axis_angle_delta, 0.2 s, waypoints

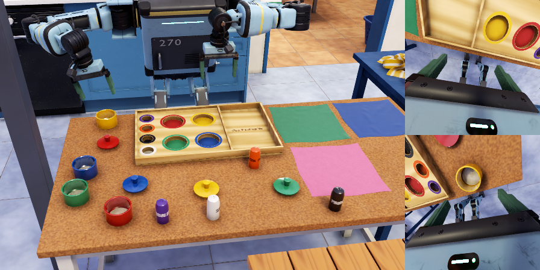R 417 -347 122, 1 23 -97, -18 -96 -23, 110. L 420 105 169, 0 0 -100, 0 -100 0, 110. Base. Camera 1771 -151 838, -82 12 -57, 14 99 0

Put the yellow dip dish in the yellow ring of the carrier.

right position: 0.9 1.1 -0.4; rotation: -0.66 -0.01 0.75 4.6
left position: 0.0 0.0 0.1
base: 0.0 0.0 0.0
